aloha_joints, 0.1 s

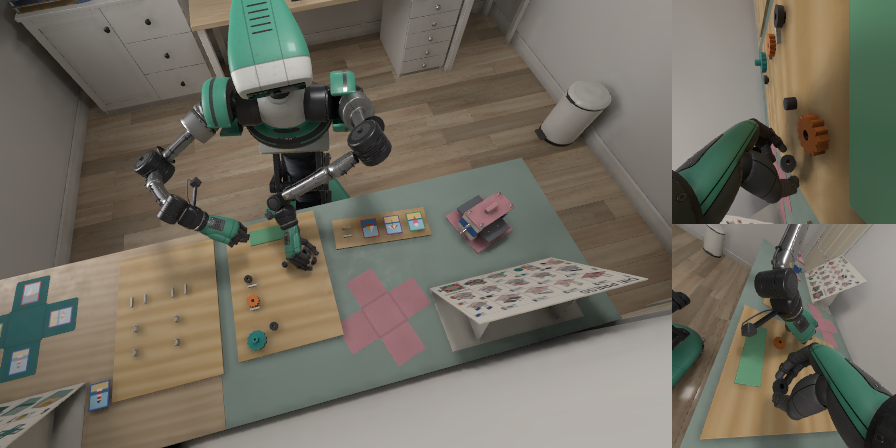R joints 76 52 -45 103 102 -86 -34, 495 -155 105, -1 1 -100, 16 99 1, 17, tips 15 32 124, 24 63 125, 6 64 125, -10 43 56, -22 42 51. L joints 127 13 -124 107 53 -84 63, 557 75 26, 27 69 -67, -93 37 0, 24, tips 15 -19 124, 15 -74 126, 6 -43 74, -10 -40 66, -21 -39 60. Torso joints 175. Base. Camera 909 179 1021, -43 -2 -90, 3 100 -4
[2.219, 0.230, -2.164, 1.874, 0.918, -1.472, 1.098, 0.25, 0.015, -0.019, 0.124, 0.015, -0.074, 0.126, 0.006, -0.043, 0.074, -0.010, -0.040, 0.066, -0.021, -0.039, 0.060, 1.326, 0.910, -0.778, 1.799, 1.774, -1.505, -0.597, 0.17, 0.015, 0.032, 0.124, 0.024, 0.063, 0.125, 0.006, 0.064, 0.125, -0.010, 0.043, 0.056, -0.022, 0.042, 0.051, 0.175, 0.000, 0.000, 0.000]

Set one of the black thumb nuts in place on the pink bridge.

[2.220, 0.234, -2.165, 1.879, 0.917, -1.473, 1.101, 0.25, 0.015, -0.020, 0.124, 0.015, -0.073, 0.126, 0.006, -0.043, 0.074, -0.010, -0.040, 0.066, -0.021, -0.039, 0.060, 1.326, 0.910, -0.778, 1.800, 1.774, -1.505, -0.597, 0.02, 0.016, 0.048, 0.118, 0.022, 0.054, 0.122, 0.006, 0.056, 0.122, -0.010, 0.043, 0.056, -0.021, 0.042, 0.051, 0.175, 0.000, 0.000, 0.000]
